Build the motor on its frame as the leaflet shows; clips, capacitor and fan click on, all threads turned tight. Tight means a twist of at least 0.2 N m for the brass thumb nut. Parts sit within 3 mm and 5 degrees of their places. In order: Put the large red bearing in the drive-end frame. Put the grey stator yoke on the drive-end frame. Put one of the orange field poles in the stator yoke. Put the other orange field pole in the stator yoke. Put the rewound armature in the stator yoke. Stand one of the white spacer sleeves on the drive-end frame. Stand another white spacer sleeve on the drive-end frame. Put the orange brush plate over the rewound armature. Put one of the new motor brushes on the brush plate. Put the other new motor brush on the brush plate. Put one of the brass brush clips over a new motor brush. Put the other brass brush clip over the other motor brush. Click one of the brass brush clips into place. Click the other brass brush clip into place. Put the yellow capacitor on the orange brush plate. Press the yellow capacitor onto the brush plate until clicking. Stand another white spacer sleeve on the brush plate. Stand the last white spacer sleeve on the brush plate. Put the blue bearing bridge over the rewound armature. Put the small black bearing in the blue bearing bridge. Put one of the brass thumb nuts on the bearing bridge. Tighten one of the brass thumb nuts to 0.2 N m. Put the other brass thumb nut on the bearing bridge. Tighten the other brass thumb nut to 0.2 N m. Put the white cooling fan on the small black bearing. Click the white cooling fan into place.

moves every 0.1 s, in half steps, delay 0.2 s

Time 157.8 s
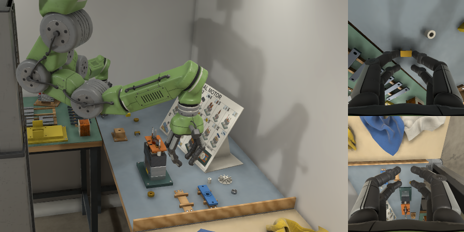C525 R519656519500600500404500471020t518482647i518518646m482518647r482482647e448620535 L424720729500600500591500458021t518518647i518481647m482482646r482518646e408637657

Lm500505500r500495500
Lm500505500r500495500
L498500499m500505500r500495500
Lt500499500m500505500r500495500
Lm500505500r500495500
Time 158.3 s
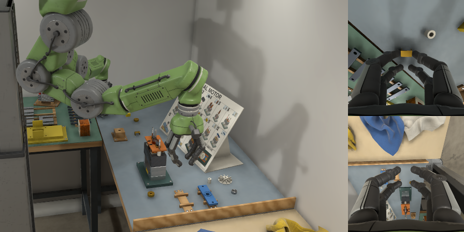C525 R519656519500600500404500471020t518482647i518518646m482518647r482482647e448620535 L424720729500600500591500458023t518520647i518481647m482488647r482512647e408637657

Lm500505500r500495500
Lm500505500r500495500
Lt500495498i500508497m500505497r500495497
Lt500490497i500514495m500511494r500489494
Lt500487495i500518492m500515491r500485491
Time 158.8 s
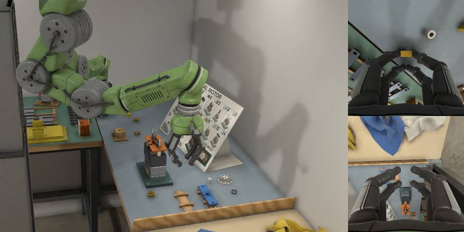C525 R519656519500600500404500471020t518482647i518518646m482518647r482482647e448620535 L424720729500600500591500458021t518519647i518481647m482494647r482507647e408637657

Li500517494r500486493
Li500518494m500514493r500486493
hold
Li500518493
hold
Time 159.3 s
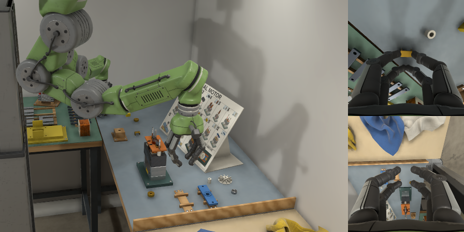C525 R519656519500600500404500471020t518482647i518518646m482518647r482482647e448620535 L424720729500600500591500458019t518517646i518483647m482495645r482506645e408637657

L498496499
L498478499
L500458497
L514440488
L535432476500496500500
L560444462500492500500
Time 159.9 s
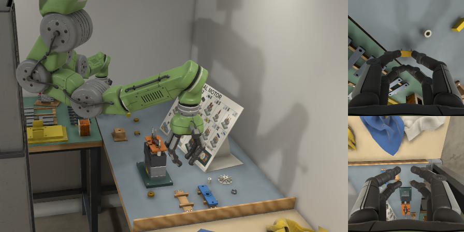C525 R519656520500600500404500471020t518482647i518518646m482518647r482482647e448620535 L425712728500600500591500458019t518517646i518483647m482495645r482506645e407635654

L577464453499488502500
L588482445497488500500
L590492445498488499500
L590498445498488499500
L590500445498486499500
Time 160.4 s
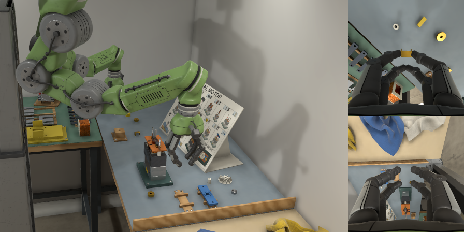C525 R519656519500600500404500471020t518482647i518518646m482518647r482482647e448620535 L445704716499600500594501467018t518517646i518483647m482495645r482506645e410634648

L589498444500486497500
L586496441501488498500
L580490435501488498500
L575486426498486499500
L563478418498486499500
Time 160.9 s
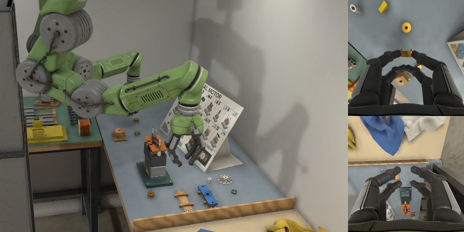C525 R519656519500600500404500471020t518482647i518518646m482518647r482482647e448620535 L469703701499600501598501478018t518517646i518483647m482495645r482506645e415635646

L553472415498486499500
L539466410500486497500
L530462405498486499500
L523460405498488499500
L518458404498488499500
